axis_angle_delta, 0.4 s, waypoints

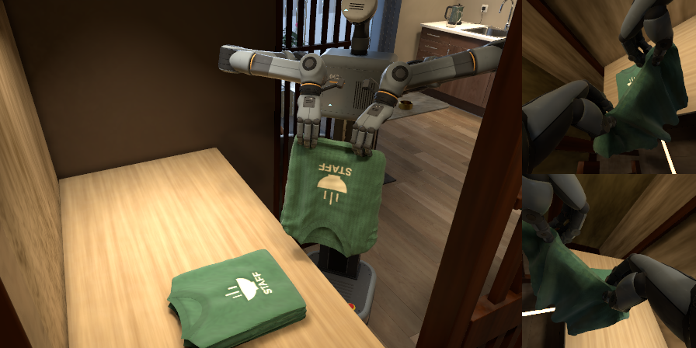R 528 -37 414, 0 0 -100, 98 19 0, 2, tips 17 41 122, 25 59 125, 6 60 125, -13 53 121. L 528 114 417, 0 0 -100, -92 38 0, 2, tips 19 -41 122, 25 -61 125, 6 -60 125, -13 -54 122. Base. Camera 1595 234 935, -80 -33 -50, -38 93 -1

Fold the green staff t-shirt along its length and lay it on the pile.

right position: 0.0 -0.2 0.0; rotation: 0.46 0.86 0.21 0.1; gripper: 0.0; thumb: 0.4 2.6 -1.3; index: -0.2 -1.9 -0.8; middle: 0.0 -1.2 -0.5; ring: 0.0 0.0 0.0
left position: 0.0 -0.1 0.0; rotation: 0.93 0.35 0.07 0.2; gripper: 0.0; thumb: 0.3 -2.7 -1.4; index: -0.2 2.1 -0.9; middle: 0.0 1.1 -0.5; ring: 0.0 0.0 0.0
base: 0.0 0.0 8.8
